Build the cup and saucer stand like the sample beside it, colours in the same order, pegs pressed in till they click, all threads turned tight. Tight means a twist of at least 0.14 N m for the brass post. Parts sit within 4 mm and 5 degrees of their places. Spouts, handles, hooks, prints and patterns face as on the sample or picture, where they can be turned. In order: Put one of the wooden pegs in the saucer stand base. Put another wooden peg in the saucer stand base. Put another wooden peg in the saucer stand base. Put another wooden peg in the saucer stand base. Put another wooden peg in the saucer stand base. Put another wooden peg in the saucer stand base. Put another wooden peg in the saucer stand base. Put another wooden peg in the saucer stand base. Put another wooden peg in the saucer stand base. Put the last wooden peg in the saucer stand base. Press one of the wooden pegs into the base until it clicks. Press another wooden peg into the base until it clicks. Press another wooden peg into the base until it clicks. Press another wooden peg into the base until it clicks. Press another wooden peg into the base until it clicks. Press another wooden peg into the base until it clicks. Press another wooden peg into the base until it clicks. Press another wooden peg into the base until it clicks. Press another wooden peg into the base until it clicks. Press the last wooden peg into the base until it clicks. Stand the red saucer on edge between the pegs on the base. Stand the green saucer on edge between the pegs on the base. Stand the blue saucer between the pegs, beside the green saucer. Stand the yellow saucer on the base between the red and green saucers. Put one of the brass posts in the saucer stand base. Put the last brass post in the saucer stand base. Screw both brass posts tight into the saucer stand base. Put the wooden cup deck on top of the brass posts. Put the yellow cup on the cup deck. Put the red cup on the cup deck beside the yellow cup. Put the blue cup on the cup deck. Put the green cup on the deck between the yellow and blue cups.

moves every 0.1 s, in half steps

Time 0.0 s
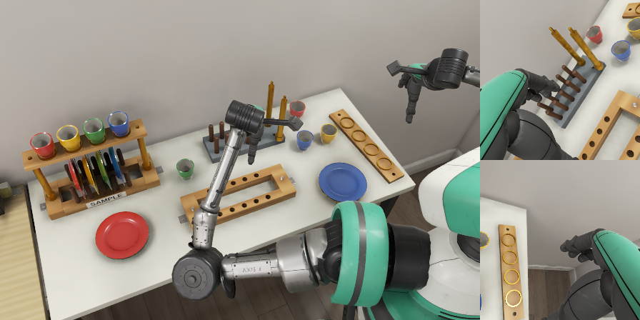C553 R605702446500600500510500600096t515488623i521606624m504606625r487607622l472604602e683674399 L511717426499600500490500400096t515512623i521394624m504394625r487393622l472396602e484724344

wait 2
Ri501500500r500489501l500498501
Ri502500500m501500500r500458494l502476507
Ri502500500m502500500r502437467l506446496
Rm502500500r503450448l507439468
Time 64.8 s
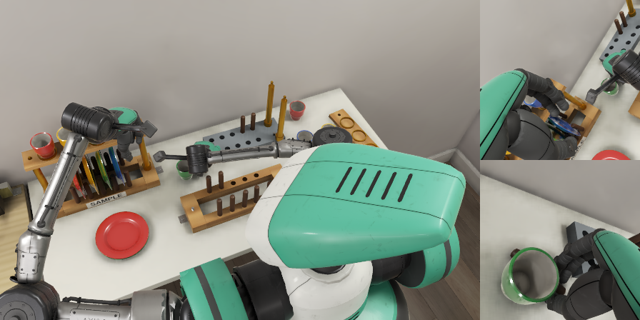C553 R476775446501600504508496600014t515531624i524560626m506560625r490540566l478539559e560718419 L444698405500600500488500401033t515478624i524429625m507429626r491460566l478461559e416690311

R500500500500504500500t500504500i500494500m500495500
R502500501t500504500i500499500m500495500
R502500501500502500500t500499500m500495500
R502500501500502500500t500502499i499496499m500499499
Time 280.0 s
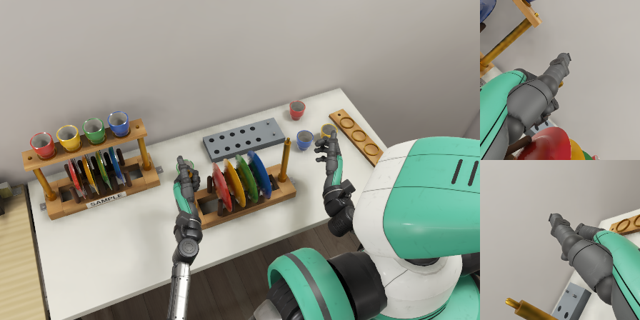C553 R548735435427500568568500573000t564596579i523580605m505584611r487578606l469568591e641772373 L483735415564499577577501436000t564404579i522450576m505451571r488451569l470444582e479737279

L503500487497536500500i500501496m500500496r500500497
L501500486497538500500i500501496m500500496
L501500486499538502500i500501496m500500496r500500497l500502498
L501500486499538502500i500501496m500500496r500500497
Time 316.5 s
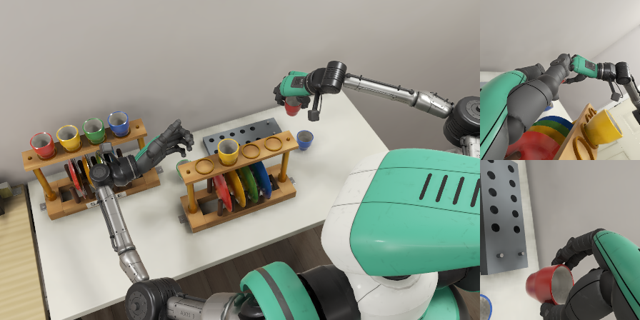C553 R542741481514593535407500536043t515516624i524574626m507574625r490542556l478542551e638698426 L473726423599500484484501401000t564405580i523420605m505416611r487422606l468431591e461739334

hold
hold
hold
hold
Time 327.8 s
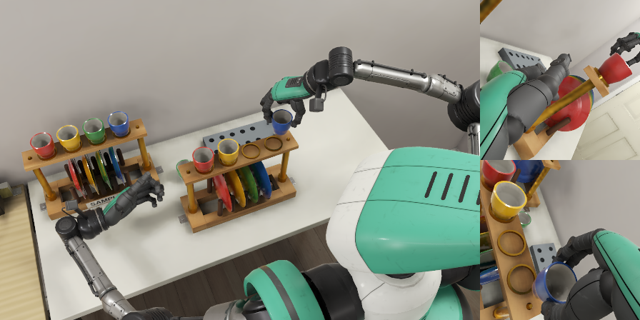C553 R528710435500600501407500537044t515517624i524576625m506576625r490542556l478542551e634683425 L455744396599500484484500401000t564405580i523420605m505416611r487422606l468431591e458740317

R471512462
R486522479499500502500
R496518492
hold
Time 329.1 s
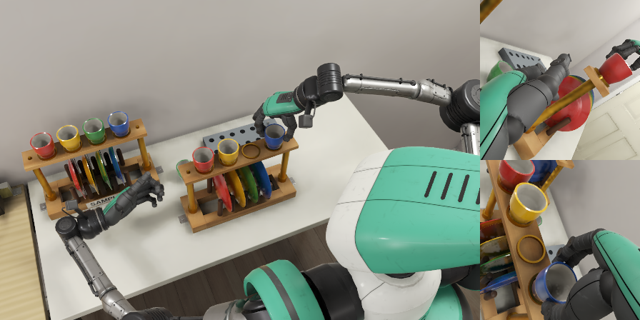C553 R525717430502600500407502537044t515517624i524576625m506576625r490542556l478542551e631684426 L455744396599500484484500401000t564405580i523420605m505416611r487422606l468431591e458740317

R500504500
hold
hold
hold
Lt504504503i500499504m500500501
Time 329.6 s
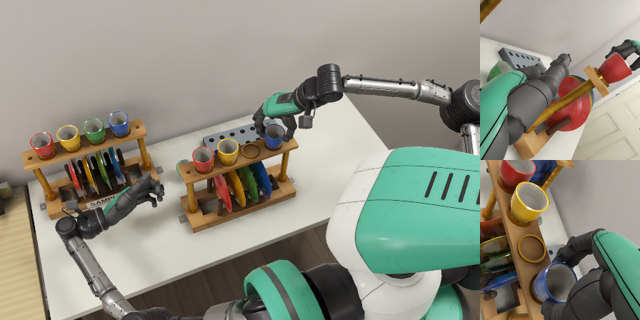C553 R525717431502600500407502537044t515517624i524576625m506576625r490542556l478542551e631685426 L455744396599500484484500401000t564405580i523420605m505416611r487422606l468431591e458740317

Lt512526518i500492513m500496505r500507498l500502499
Lt503558535i500483518m500491509r501520491l502511496
Lt471583541i501478513m501484511r502532476l506523486
Lt442581525i500488506m501486508r503529466l509525475
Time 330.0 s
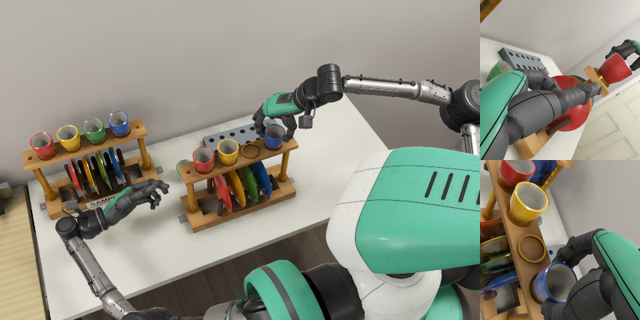C553 R525717431502600500407502537044t515517624i524576625m506576625r490542556l478542551e631685426 L455744396599500484484500401040t568458615i524401624m505405620r488443595l468445586e458740317

Ri499495499m501498500r500501499 Lm501491505r502517472l510516475
Lt471526498i500498500m500494502l507507486
Lt490509497l502502494
Lm500498500r500501498l502500497
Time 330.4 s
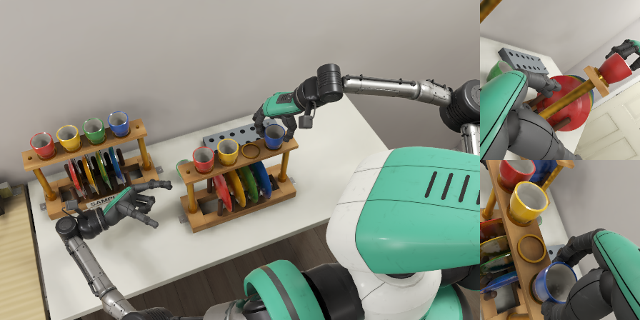C553 R525717431502600500407502537044t515517624i524576625m507576625r490543556l478542551e631685426 L455744396599500484484500401096t517511623i524394624m506394625r490459567l479461562e458740317

Rt500506500i499497500m500498500 L500498500500500503500t498497501i500505501m500504500l500500497
Rt500502500i500499500m500499500 L503494510503506512500t499492502i500511501m500510500
Rt500499500i500501500m500501500 L504488521506514525500i500506500m500511500
R502498501i500501500 L506484528508518532500t500496500i500504500m500505500
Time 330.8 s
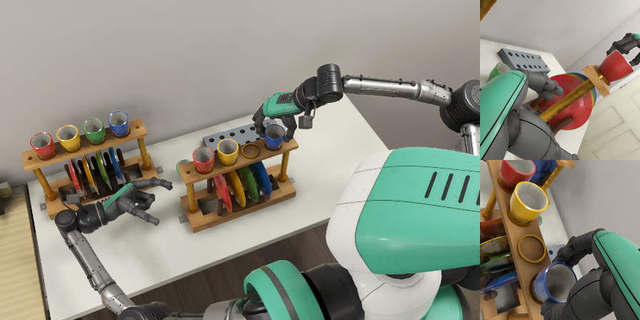C553 R525717430502600500407502537046t514516624i524577625m507577625r490543556l478542551e631685426 L455743397597509479479501402087t515505625i524403625m506403625r490460566l478461560e457738321

Rt500498500i500502500m500502500 L506484528507516533500t500497499i500502500m500503500
R500494500t500498500i500503500m500503500 L508484526510516533500t500497499
R500490497t500494500i500506500m500506500r500499502l500499501 L507484523510516533500t500497500i500503500m500504500r500500499
R500480497t500490500i500511500m500511500l500500503 L507484523511516531500t500499500i500501500m500501500r500499500
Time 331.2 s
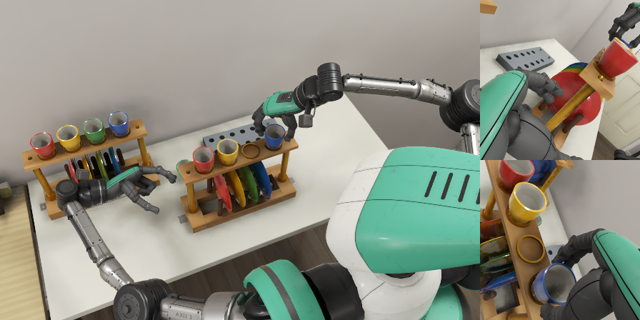C553 R525716431502600500407502537052t514513624i524580625m507581625r490542556l478542551e631684426 L456741403589533469467500406080t515501624i524406625m506406625r490460566l478461560e456732330

R500470500t501486500i500514500m500514500r500498506l500499504e500482497 L509486525513516533500
R500458500r500499504l501498505 L509486525514518531500
R504448501m499505500r500498504 L509486525515518529500
R528442506t500498500r500500505 L509486525515516529500
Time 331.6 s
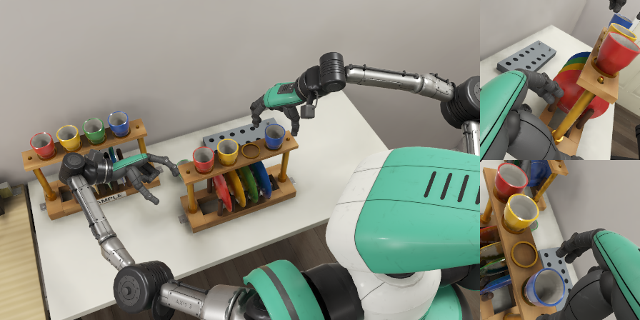C553 R525708431502600500407502537079t515500624i524594625m507594625r490540562l478540557e630680425 L457739408575555463455501411079t515501624i524406625m506406625r490459566l478461560e456726338

R556446516l500500502 L510486523515516529500
R579462523r500500502 L510484523518516529500
R589476526r500500501e573508483 L512486524518516529500
R595486528l501500501e577512479 L510486523519516527500
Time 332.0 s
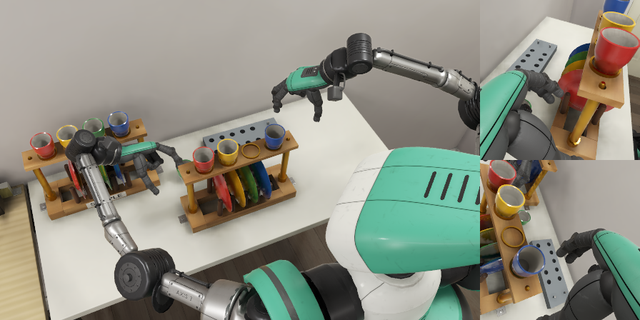C553 R537700434502600500407502537080t515499624i524594625m506594625r490540565l478540558e641680422 L458737412559571463446501416080t515501624i524406625m506406625r490459566l478461560e457722342

R593490526e574516476 L510488520520518526500
R589494526e567520476 L510488520520518526500
R582494525l500499501e562514472 L509486522522516527500
R570496521e548514477 L510488520523516526500
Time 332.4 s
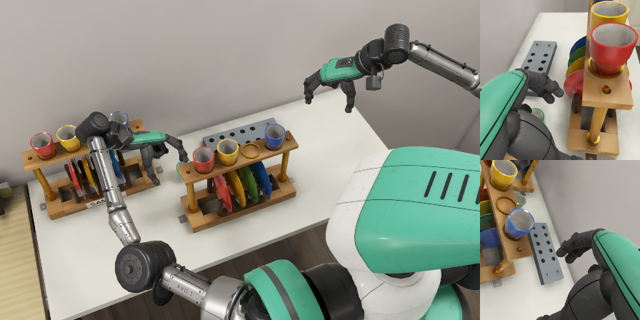C553 R558698441502600500407502537080t515499624i524594625m506594625r490540566l479540559e656684417 L459735417536588469435500424080t515501624i524406625m506406625r490459566l478461560e457719345

R556496516 L510488520523516523500
R531496509 L510488520523516523500
L510494520523516523500
L507494520526516522500
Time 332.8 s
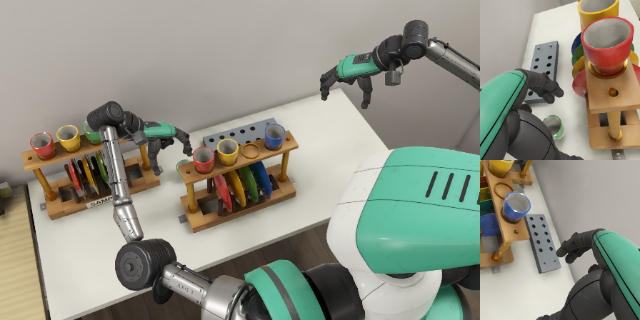C553 R566698443502600500407502537080t515499624i524594625m506594625r490540566l479539560e661686414 L461733422520596479427500432080t515501624i524406625m506406625r490459566l478461560e457718345

L507494520527516521500
L508494519525518520500
L510496520527518518500
L510498520528516519500
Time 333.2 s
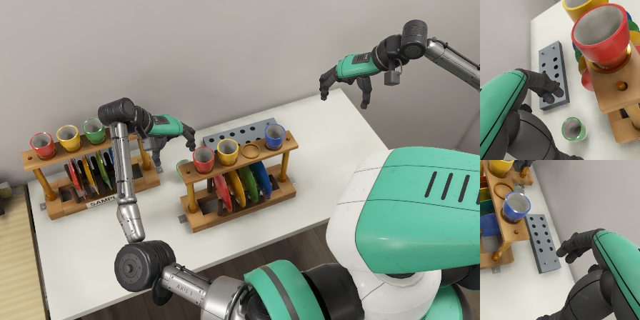C553 R566698443502600500407502537080t515499624i524594625m506594625r490540566l479539560e661686414 L461732427503600496419500442080t515501624i524406625m506406625r490459566l478461560e457719344

L508500519529516518500
L507502518528516516500
L507506518529516515500e493510482
L507508518529516515500
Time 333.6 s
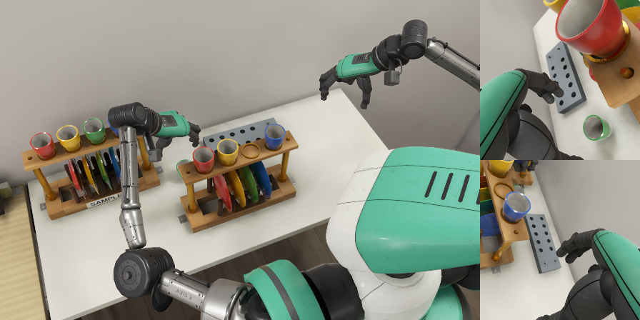C553 R566698443502600500407502537080t515499624i524594625m506594625r490540566l479539560e661686414 L463733432490598520412500453080t515501624i524406625m506406625r490459566l478461560e456721341

L508516519527516514500
L507540530520512507500
L508570539510506503500
L506594532
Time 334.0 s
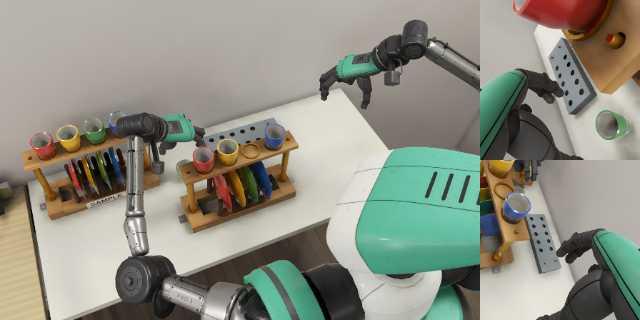C553 R566698443502600500407502537080t515499624i524594625m506594625r490540566l479539560e661686414 L464738438486593534408500461080t515501624i524406625m506406625r490459566l478461560e457726340

L505602516
L502594504
L500578500
L500544500
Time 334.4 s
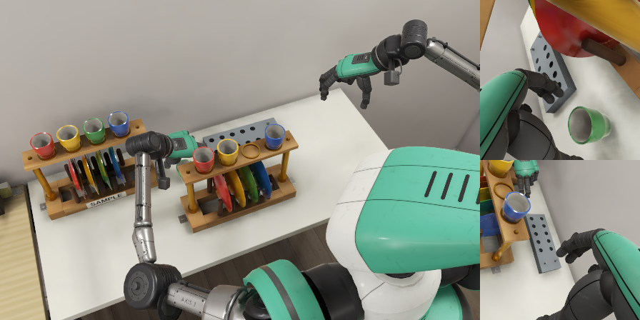C553 R566698443502600500407502537080t515499624i524594625m506594625r490540566l479539560e661686414 L464758441485593534408500461080t515501624i524406625m506406625r490459566l478461560e460733339

L501516498
hold
hold
hold
hold
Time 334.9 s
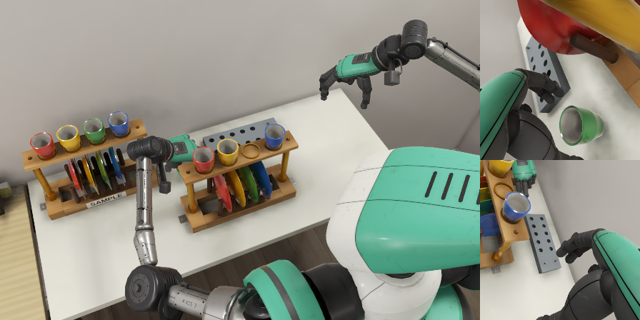C553 R566698443502600500407502537080t515499624i524594625m506594625r490540566l479539560e661686414 L465762441485593534408500461080t515501624i524406625m506406625r490459566l478461560e460734338

L499510502t500493500i500506500m500506500
L496524502t500488500i500511500m500511500
L497530500t500487500i500512500m500512500
L498526499t500488500i500512500m500512500
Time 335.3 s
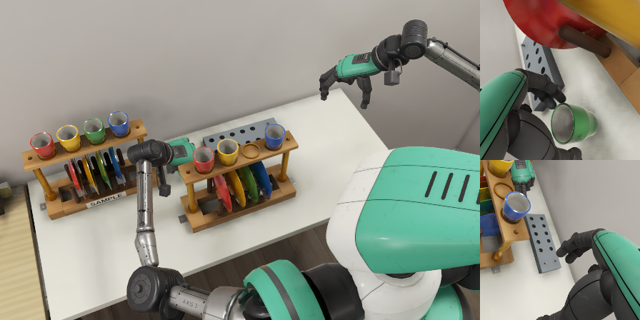C553 R566698443502600500407502537080t515499624i524594625m506594625r490540566l479539560e661686414 L464767441485593534408500461056t515489624i524418625m506418625r490459566l478461560e461735338

L501516498t500489500i500512500m500512500
Lt500490500i500510500m500510500
Lt500501500i501500500m501501500
Lt501497499i500500499r500500499
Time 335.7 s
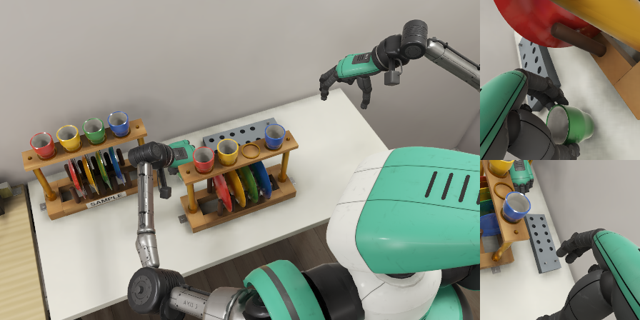C553 R566698443502600500407502537080t515499624i524594625m506594625r490540566l479539560e661686414 L464768441485593534408500461046t515485625i524424626m506425626r490459566l478461560e461736338

Lt501492499i499502499m500502499r500500497l501500498
hold
Lt501492499i499505500m500505499r500500497l501499497
L500496500t500492499i500506500r500500497
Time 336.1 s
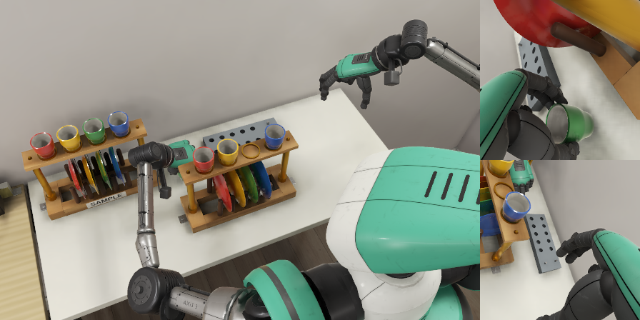C553 R566698443502600500407502537080t515499624i524594625m506594625r490540566l479539560e661686414 L464768441485593534408500461044t515483624i523424625m506425625r490459563l479461557e461736338

L500488500m500505499l501499497
L500478500r500500497
L500466500l500500498
L500452500500498500500r500499497l500500498
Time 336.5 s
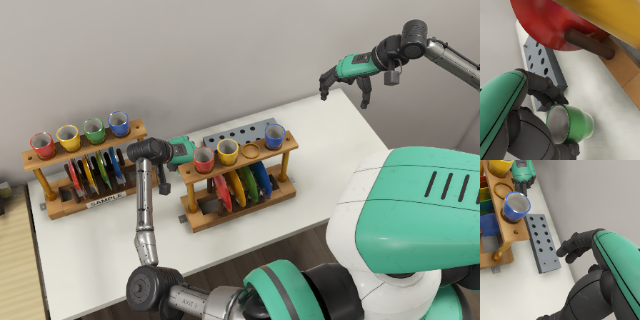C553 R566698443502600500407502537080t515499624i524594625m506594625r490540566l479539560e661686414 L464763441485593534408500461043t515483624i524425626m506425625r490459560l479460554e461734338

L501430498500486500500
L503410500500476500500t501491499r500499497l500499498e481470495
L503400500500470500500
L504396501500468500500
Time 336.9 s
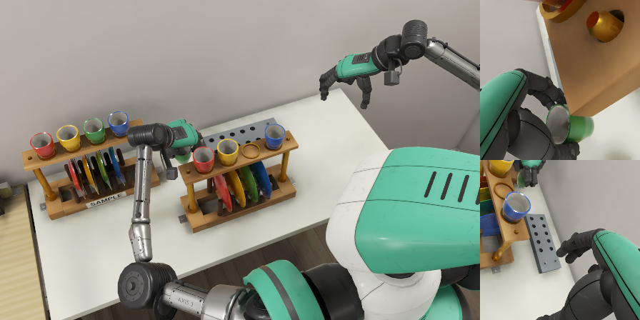C553 R566698443502600500407502537080t515499624i524594625m506594625r490540566l479539560e661686414 L464745441479593532416500445043t515484624i524425626m506425625r490458557l478459552e457729338

L512396501500468500500r500499499l500499499
L520398503500468500500
L536404505500468500500
L551412506500468500500
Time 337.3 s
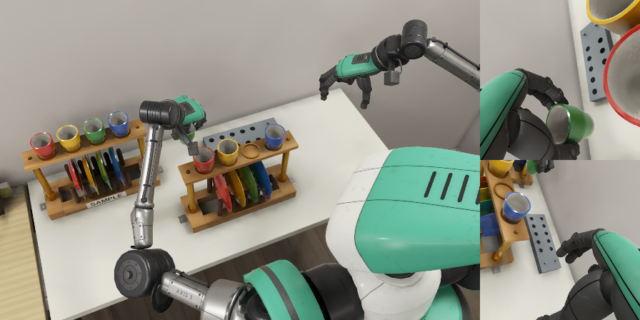C553 R566698443502600500407502537080t515499624i524594625m506594625r490540566l479539560e661686414 L469724442473593526431500427043t515484624i524425626m506425625r490458556l478458551e457722342

L570428508499468502500
L584444509499468502500
L593456501500468500500
L594460486500468500500
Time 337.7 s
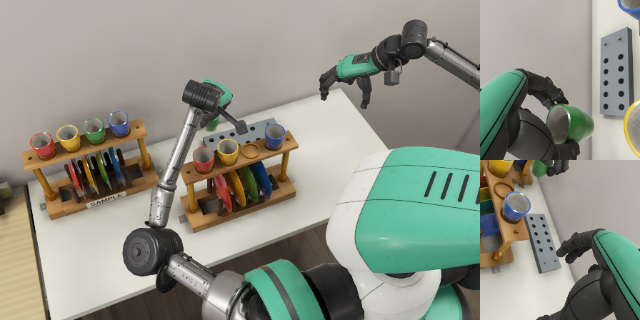C553 R566698443502600500407502537080t515499624i524594625m506594625r490540566l479539560e661686414 L487713443467593519450500413043t515484624i524425626m506425625r490458556l478458551e460716351

L589460470500468500500
L583462455500468500500
L575470442500468500500e514474524
L570480435498468499500e505460514
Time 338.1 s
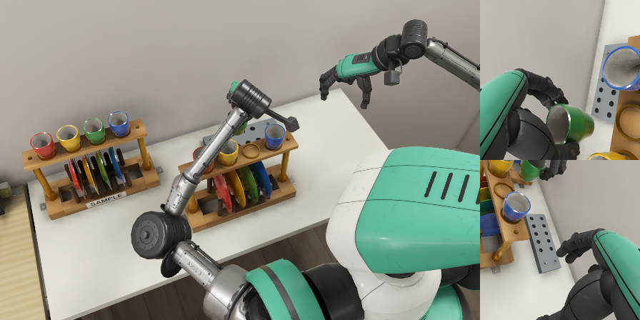C553 R566698443502600500407502537080t515499624i524594625m506594625r490540566l479539560e661686414 L504706433464592511471501404043t515484624i524425626m506425625r490458556l478458551e464712358

L554504443498472499500e493456500
L536528460498476499500e487464490
L519542479498482499500e487480487
L509538492498488499500e493494492
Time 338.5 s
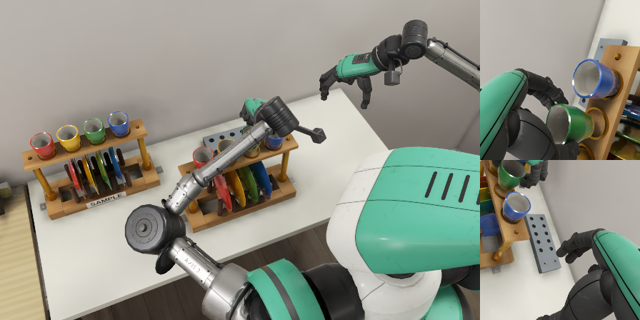C553 R566698443502600500407502537080t515499624i524594625m506594625r490540566l479539560e661686414 L510710425463593506486501401043t515484624i524425626m506425625r490458556l478458551e462704357

L501524498
hold
hold
L501498498
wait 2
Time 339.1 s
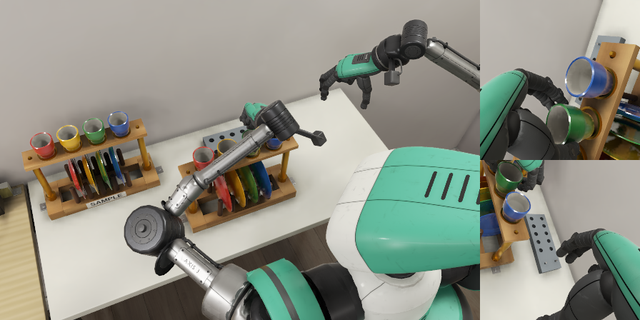C553 R566698443502600500407502537080t515499624i524594625m506594625r490540566l479539560e661686414 L511713425463593504488500401043t515484624i524425626m506425625r490458556l478458551e462705356

L500498503501500496500
L498496506500500490500
L498500503
L497506500
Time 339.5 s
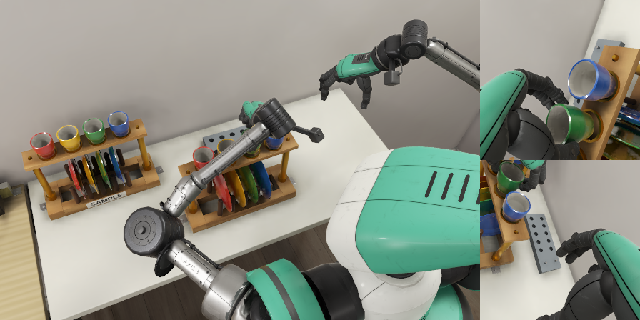C553 R566698443502600500407502537080t515499624i524594625m506594625r490540566l479539560e661686414 L511713426467594504488500401043t515484624i524425626m506425625r490458556l478458551e462706356

L500510500
L501510498
L501510498
L500508500
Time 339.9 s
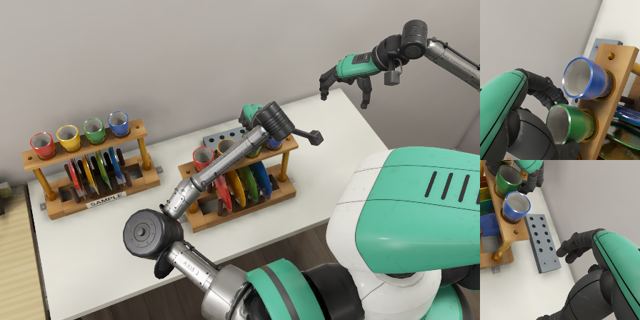C553 R566698443502600500407502537080t515499624i524594625m506594625r490540566l479539560e661686414 L511715426467594504488500401043t515484624i524425626m506425625r490458556l478458551e461707355

L500504500
hold
hold
L500498500501498498500t500496500i500502500m500502500
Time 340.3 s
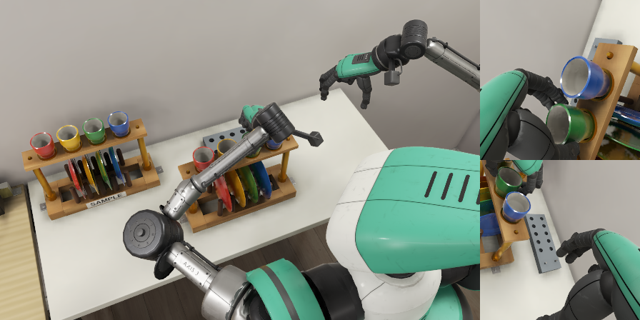C553 R566698443502600500407502537080t515499624i524594625m506594625r490540566l479539560e661686414 L511716426467594504488501401043t515484624i524425626m506425625r490458556l478458551e461707355

Lt500499500i500501500m500501500
L500498500500500500500t500501500i500499500m500499500
L498496499t500501500i500498500m500498500
L500494500t500502500i500497500m500497500
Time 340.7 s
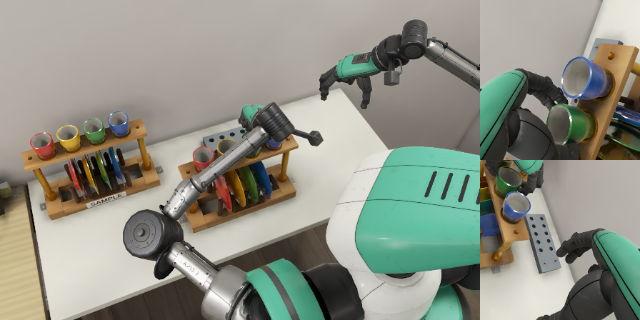C553 R566698443502600500407502537080t515499624i524594625m506594625r490540566l479539560e661686414 L511716426467594505488501401047t515485624i524423626m506423626r490458556l478458551e461707355

L500490500t500503500i500497500m500497500
L501482498t500508500i500491500m500491500r500500503l501502502
L501470498t500512500i500487500m500487500r500501504l501503503
L500456500t500512500i500486500m500486500r500503504l500502505
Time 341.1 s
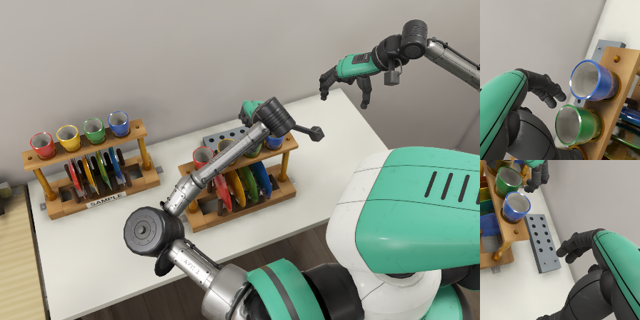C553 R566698443502600500407502537080t515499624i524594625m506594625r490540566l479539560e661686414 L511711426467594505488501401068t515495625i524411626m506412626r490458559l479461553e462705356

L498448496r500501505l500501504e500460503
L488444476e483442479
L477446454r500500504l501500502e470438457
L466458433e460448434
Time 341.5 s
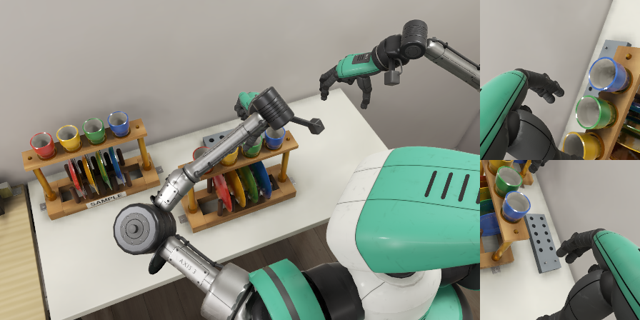C553 R566698443502600500407502537080t515499624i524594625m506594625r490540566l479539560e661686414 L508700420467594505488501401080t515501624i524405626m506406626r490460564l479461557e459695352

L460472424r500500502l500500502e461468427
L458484420l500500502e463492426
L458490420e466506426
L461492422e472506425
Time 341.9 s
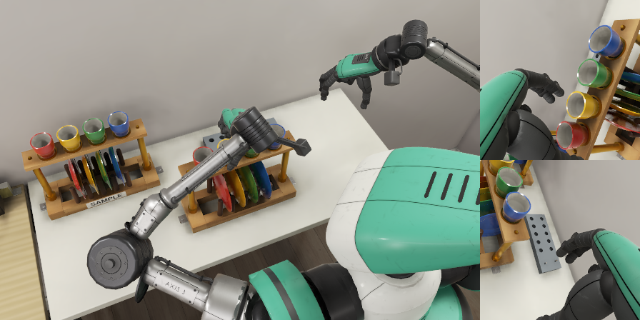C553 R566698443502600500407502537080t515499624i524594625m506594625r490540566l479539560e661686414 L499697403467594505488502401080t515501624i524405626m506406626r490459566l479461559e451692336

L464492429e478504427
L471492440
L477496452
L487498475
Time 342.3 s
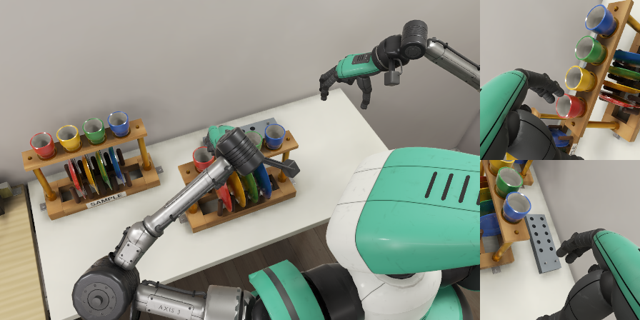C553 R566698443502600500407502537080t515499624i524594625m506594625r490540566l479539560e661686414 L493695391467594505488502401080t515501624i524405626m506406626r490459566l479461559e447693323

hold
L500500500
hold
hold
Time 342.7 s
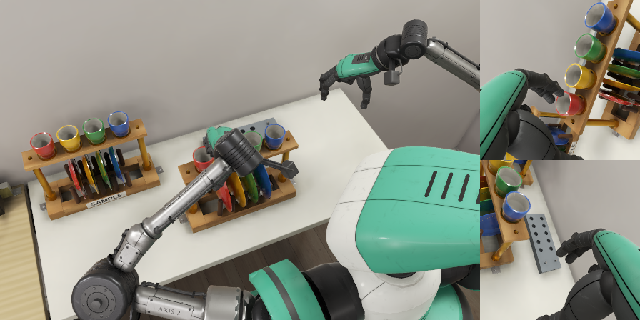C553 R566698443502600500407502537080t515499624i524594625m506594625r490540566l479539560e661686414 L493696391467594505488501401080t515501624i524405626m506406626r490459566l479461559e447693321

hold
hold
hold
hold
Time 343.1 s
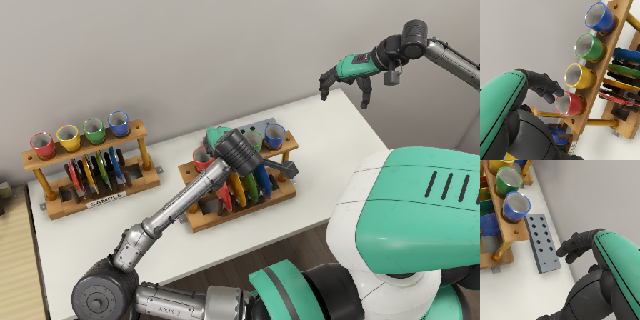C553 R566698443502600500407502537080t515499624i524594625m506594625r490540566l479539560e661686414 L493695391467594505488501401080t515501624i524405626m506406626r490459566l479461559e447693321

hold
hold
hold
hold
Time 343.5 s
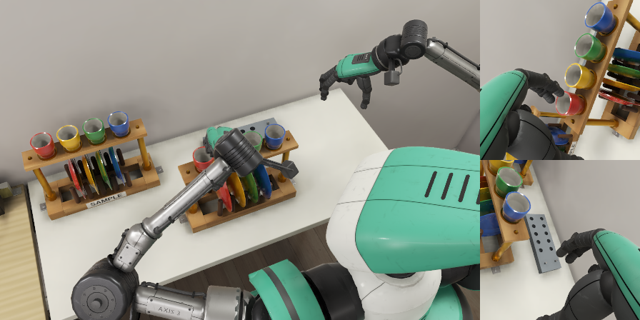C553 R566698443502600500407502537080t515499624i524594625m506594625r490540566l479539560e661686414 L493695391467594505488501401080t515501624i524405626m506406626r490459566l479461559e447693321

done
